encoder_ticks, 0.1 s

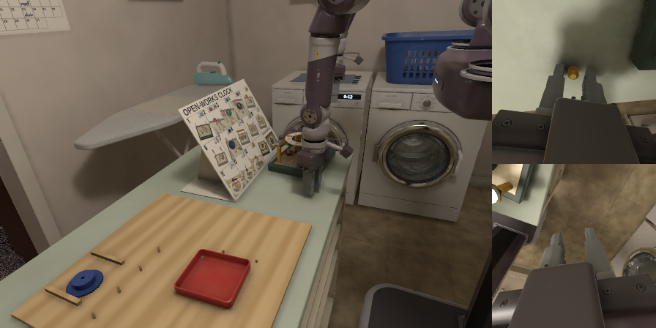R joints 13 39 22 94 0 25 -50, 454 -279 183, 0 0 -100, 59 -81 0, 29. L joints -11 58 34 83 5 4 -9, 406 117 24, 1 -1 -100, -27 -96 1, 27. Torso joints 847. Base. Camera 207 851 478, 44 -78 -44, -89 -46 -6
2196,2496,2298,3117,2053,2327,1482,29,1917,2703,2439,2996,2103,2097,1947,27,847,0,0,2048

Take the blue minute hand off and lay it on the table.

2196,2495,2298,3118,2054,2327,1481,29,1906,2619,2424,3065,2059,2123,2021,27,847,0,0,2048
